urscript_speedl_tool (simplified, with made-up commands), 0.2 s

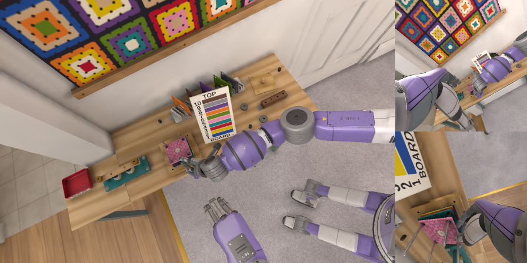R -195 841 176, -86 29 41, 17 94 -30, 10, tips 14 35 124, 24 61 126, 6 59 125, -10 43 57. L -5 520 -42, -16 98 7, 50 14 -85, 96, tips 15 12 123, 21 -106 124, 4 -106 125, -13 -107 122. Base. Camera 926, -15 93 34, 99 16 0

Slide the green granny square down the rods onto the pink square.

right: speedl(in_tool([-0.017, -0.020, -0.056, -0.02, 0.00, 0.08]), a=5)
right: rq_move(228)
right: set_thumb([0.000, 0.000, 0.000])
right: set_index([0.000, 0.000, 0.000])
right: set_middle([0.000, 0.000, 0.000])
right: set_ring([0.000, 0.000, 0.000])
left: speedl(in_tool([0.000, 0.000, 0.000, 0.00, 0.00, 0.00]), a=5)
left: rq_move(0)
left: set_thumb([0.000, 0.000, 0.000])
left: set_index([0.000, 0.000, 0.000])
left: set_middle([0.000, 0.000, 0.000])
left: set_ring([0.000, 0.000, 0.000])
set_base([0.000, 0.000, 0.00])
